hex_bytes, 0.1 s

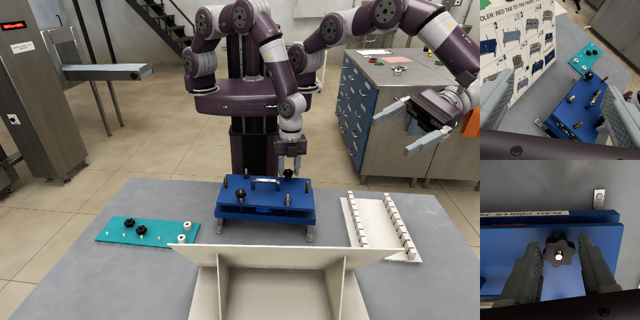R 138 502 738, 1 100 -1, 100 -1 0, 39. L 328 278 541, -89 40 -21, -34 -29 90, 94. Base. Camera 651, -2 52 85, 100 4 0

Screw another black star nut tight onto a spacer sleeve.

7FA8037FD8018027EBFF4800800800800800800014800800800
